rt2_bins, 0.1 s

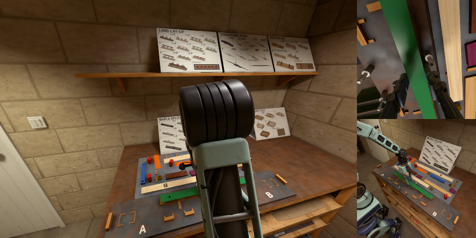R 409 -119 71, -1 -24 -97, 100 0 -1, 37. Base. Camera 10 114 646, 90 -21 -39, -23 -97 0

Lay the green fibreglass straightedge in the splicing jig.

0 130 128 124 128 128 128 208 128 128 128
